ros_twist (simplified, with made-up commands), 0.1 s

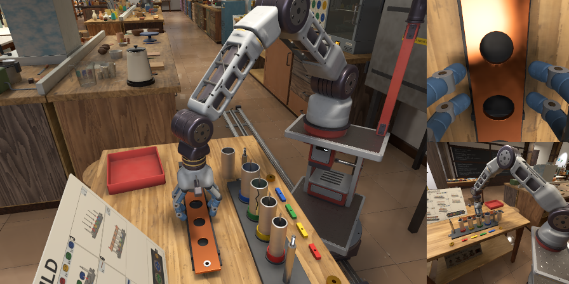R 885 -165 31, 0 0 -100, 70 -71 0, 62, tips 18 -39 146, 18 39 146, -18 39 146, -18 -39 146. Base. Camera 1343 219 572, -71 -51 -48, -57 82 -2

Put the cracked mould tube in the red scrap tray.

twist: {linear: {x: 0.003, y: 0.009, z: 0.111}, angular: {x: 0.00, y: 0.00, z: 0.00}}
gripper: {position: 0.063}
thumb: {thumb_x: 0.000, thumb_y: 0.000, thumb_z: 0.000}
index: {index_x: 0.000, index_y: 0.000, index_z: 0.000}
middle: {middle_x: 0.000, middle_y: 0.000, middle_z: 0.000}
ring: {ring_x: 0.000, ring_y: 0.000, ring_z: 0.000}
cmd_vel: {linear: {x: 0.000, y: 0.000}, angular: {z: 0.00}}
